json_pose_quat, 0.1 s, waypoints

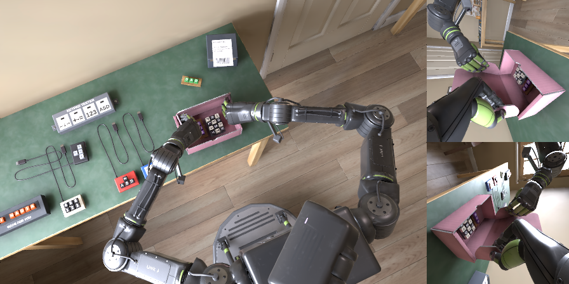R 543 -40 151, 70 1 -71, 0 100 1, 0, tips 16 31 124, 20 45 124, 5 44 124, -12 46 121, -27 49 109. L 547 128 148, 70 1 -72, -1 100 1, 0, tips 16 -31 124, 20 -44 124, 4 -45 124, -12 -46 121, -28 -49 109. Base. Camera 146 178 1349, 25 -9 -96, -40 -91 -2
{"right": {"position": [0.543, -0.040, 0.151], "rotation": [0.379, 0.002, 0.925, 0.004], "gripper": 0.000, "thumb": [0.016, 0.031, 0.124], "index": [0.020, 0.045, 0.124], "middle": [0.005, 0.044, 0.124], "ring": [-0.012, 0.046, 0.121], "little": [-0.027, 0.049, 0.109]}, "left": {"position": [0.547, 0.128, 0.148], "rotation": [0.376, -0.004, 0.926, 0.005], "gripper": 0.000, "thumb": [0.016, -0.031, 0.124], "index": [0.020, -0.044, 0.124], "middle": [0.004, -0.045, 0.124], "ring": [-0.012, -0.046, 0.121], "little": [-0.028, -0.049, 0.109]}, "base": [0.000, 0.000, 0.000]}

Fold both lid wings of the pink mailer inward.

{"right": {"position": [0.520, -0.041, 0.110], "rotation": [0.555, 0.001, 0.832, 0.005], "thumb": [0.016, 0.043, 0.121], "index": [0.020, 0.039, 0.122], "middle": [0.005, 0.042, 0.123], "ring": [-0.013, 0.046, 0.121]}, "left": {"position": [0.523, 0.127, 0.107], "rotation": [0.553, -0.001, 0.833, 0.004], "thumb": [0.016, -0.044, 0.121], "index": [0.019, -0.038, 0.121], "middle": [0.004, -0.043, 0.123]}}
